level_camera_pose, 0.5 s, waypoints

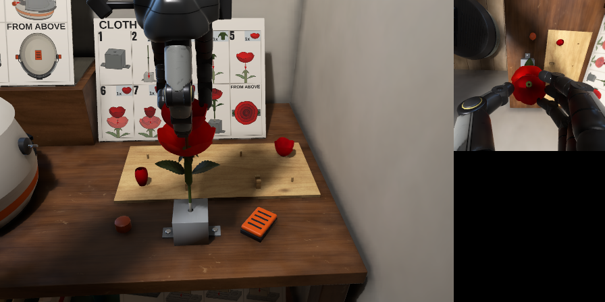R -58 227 460, 0 100 4, -5 -4 100, 60, tips 0 -42 175, 30 26 178, 0 41 178, -30 27 178. Base. Camera 482, 1 55 83, 100 -1 0
R485557365500600504495496600060t500500500i500500500m500500500r500500500 B500500500

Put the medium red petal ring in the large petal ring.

R485560365500600504495496600045t500514498i500493499m500493499r500491498
